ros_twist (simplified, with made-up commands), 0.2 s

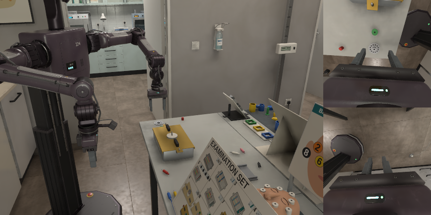R 455 -349 163, 0 0 -100, 54 -84 0, 28. L 434 307 116, 0 -1 -100, -83 -56 1, 66. Base. Camera 1015 -1010 709, -36 85 -38, 93 38 -3

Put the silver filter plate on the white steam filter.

right_twist: {linear: {x: 0.000, y: 0.000, z: 0.000}, angular: {x: 0.00, y: 0.00, z: 0.00}}
right_gripper: {position: 0.028}
left_twist: {linear: {x: -0.029, y: 0.128, z: -0.089}, angular: {x: 0.02, y: 0.01, z: 0.04}}
left_gripper: {position: 0.062}
cmd_vel: {linear: {x: 0.000, y: 0.000}, angular: {z: 0.00}}
